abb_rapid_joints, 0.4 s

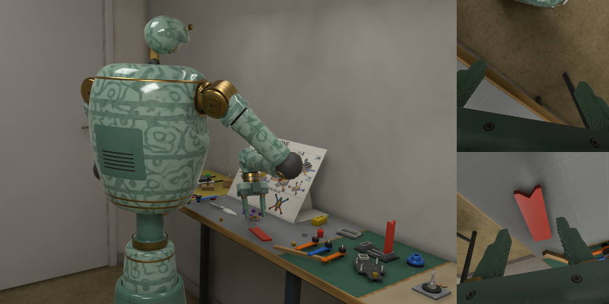R joints 21 48 -53 115 104 -144 -115, 246 -302 915, -31 -29 -91, 71 -71 -1, 56. L joints 8 8 -43 110 65 -140 101, 287 66 906, 0 0 -100, 0 100 0, 110. Torso joints 474. Base. Camera -1321 -902 1483, 89 41 -20, 42 -91 3
T_ROB_R: MoveAbsJ [20.7,48.0,-53.0,114.9,103.7,-143.5,-114.7], vmax, fine, tool0;
T_ROB_R: g_MoveTo 56.4;
T_ROB_L: MoveAbsJ [8.5,8.1,-43.1,110.4,65.1,-140.5,100.7], vmax, fine, tool0;
T_ROB_L: g_MoveTo 110.0;
Set_torso [473.7];
Set_base [0.0,0.0,0.0];

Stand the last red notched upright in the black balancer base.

T_ROB_R: MoveAbsJ [16.7,47.6,-50.6,113.6,97.6,-140.3,-120.2], vmax, fine, tool0;
T_ROB_R: g_MoveTo 52.9;
Set_base [-0.1,0.0,0.0];
